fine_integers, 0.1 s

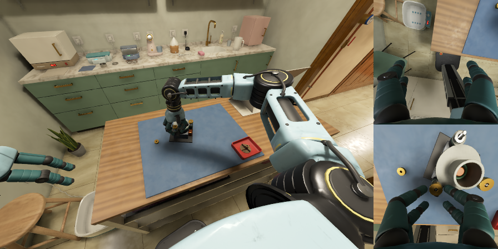R 505 -185 116, 0 0 -100, -12 -99 0, 29, tips 18 -23 131, 19 23 131, -19 22 131, -19 -22 131. L 352 213 296, 0 0 -100, 0 -100 0, 112, tips 19 66 131, 19 -66 131, -19 -66 131, -19 66 131. Base. Head -28 47. Camera 124 -38 578, 60 -33 -73, -47 -88 0
50528,-18455,11619,-31341,1844,-34,2915,1822,-2277,13083,1857,2259,13125,-1857,2238,13104,-1857,-2219,13103,35226,21317,29559,31412,13,-35,11170,1857,6611,13104,1857,-6606,13105,-1857,-6606,13105,-1857,6615,13101,0,0,0,-4941,8121

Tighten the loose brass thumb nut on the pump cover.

50534,-18469,11632,-31340,1880,-28,2404,1822,-1877,13083,1857,1759,13125,-1857,1738,13104,-1857,-1720,13103,35234,21340,29553,31413,12,-38,11170,1857,6611,13104,1857,-6606,13105,-1857,-6606,13105,-1857,6615,13101,-1,-10,-1,-4914,8123
